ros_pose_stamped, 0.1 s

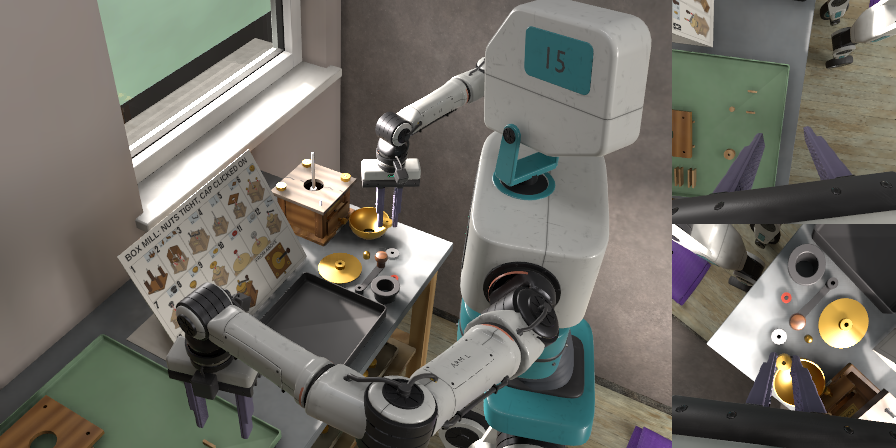R 340 -308 92, 0 0 -100, 96 28 0, 23. L 470 400 227, 0 0 -100, -100 3 0, 64. Base. Camera 137 1009 1215, 18 -74 -65, -97 -24 0
right_pose: {position: {x: 0.3401, y: -0.3083, z: 0.0920}, orientation: {x: 0.600, y: 0.800, z: 0.001, w: 0.002}}
right_gripper: {position: 0.0231}
left_pose: {position: {x: 0.4702, y: 0.3996, z: 0.2275}, orientation: {x: 0.697, y: -0.717, z: 0.000, w: 0.001}}
left_gripper: {position: 0.0639}
base: {forward: 0.0000, left: 0.0000, turn_left: 0.000}

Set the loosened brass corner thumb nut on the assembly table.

right_pose: {position: {x: 0.2972, y: -0.3098, z: 0.0649}, orientation: {x: 0.764, y: 0.645, z: 0.000, w: 0.002}}
right_gripper: {position: 0.0000}
left_pose: {position: {x: 0.4701, y: 0.3996, z: 0.2271}, orientation: {x: 0.697, y: -0.717, z: -0.001, w: 0.001}}
base: {forward: -0.0001, left: -0.0001, turn_left: 0.000}
